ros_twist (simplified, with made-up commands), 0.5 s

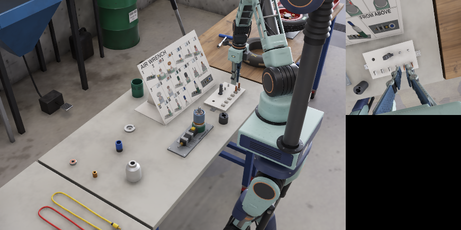R 358 -336 913, 0 0 -100, 0 -100 0, 16. Base. Camera -330 1188 2029, 44 -64 -63, -83 -56 -1

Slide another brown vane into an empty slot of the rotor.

twist: {linear: {x: 0.000, y: -0.002, z: -0.043}, angular: {x: 0.00, y: 0.00, z: 0.01}}
gripper: {position: 0.016}
cmd_vel: {linear: {x: 0.000, y: 0.000}, angular: {z: 0.000}}
